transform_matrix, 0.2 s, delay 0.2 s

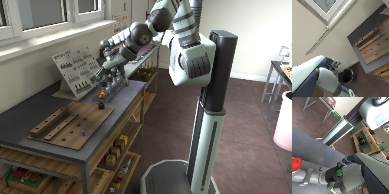R 446 -408 113, 0 0 -100, -65 76 0, 45, tips 13 11 105, 19 68 106, 6 68 105, -9 34 55. L 407 352 344, 0 0 -100, -100 0 0, 81, tips 13 10 103, 18 -89 104, 3 -89 105, -11 -90 102. Base. Camera 349 1122 662, -7 -90 -43, -100 6 5
right matrix: -0.762 -0.647 -0.001 0.446 -0.647 0.762 0.002 -0.408 -0.001 0.002 -1.000 0.113; gripper: 0.045; thumb: 0.013 0.011 0.105; index: 0.019 0.068 0.106; middle: 0.006 0.068 0.105; ring: -0.009 0.034 0.055
left matrix: 0.000 -1.000 -0.002 0.407 -1.000 0.000 0.000 0.352 0.000 0.002 -1.000 0.344; gripper: 0.081; thumb: 0.013 0.010 0.103; index: 0.018 -0.089 0.104; middle: 0.003 -0.089 0.105; ring: -0.011 -0.090 0.102
base: 0.000 0.000 0.000

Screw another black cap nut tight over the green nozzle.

right matrix: -0.813 -0.582 -0.003 0.447 -0.582 0.813 0.002 -0.409 0.001 0.003 -1.000 0.113; gripper: 0.024; thumb: 0.013 0.023 0.105; index: 0.020 0.059 0.106; middle: 0.006 0.060 0.105
left matrix: -0.001 -1.000 -0.001 0.408 -1.000 0.001 0.001 0.352 -0.001 0.001 -1.000 0.344
